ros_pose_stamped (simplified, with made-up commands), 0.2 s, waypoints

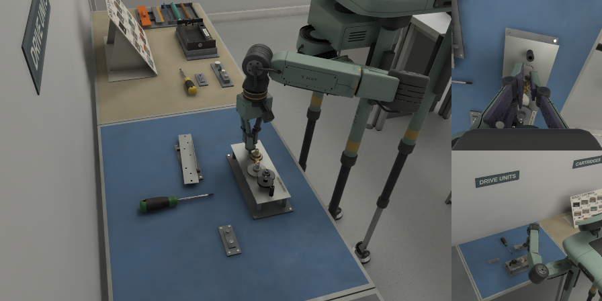R 501 188 105, 0 0 -100, -99 -17 0, 9. Base. Camera 831 999 814, -23 -72 -66, -96 28 2
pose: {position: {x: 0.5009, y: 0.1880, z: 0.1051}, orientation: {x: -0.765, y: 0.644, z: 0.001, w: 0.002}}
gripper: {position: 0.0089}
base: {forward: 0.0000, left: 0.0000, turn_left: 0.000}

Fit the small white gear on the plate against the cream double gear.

pose: {position: {x: 0.5008, y: 0.1881, z: 0.0928}, orientation: {x: -0.761, y: 0.649, z: -0.002, w: 0.000}}
gripper: {position: 0.0063}
base: {forward: 0.0000, left: -0.0004, turn_left: 0.000}
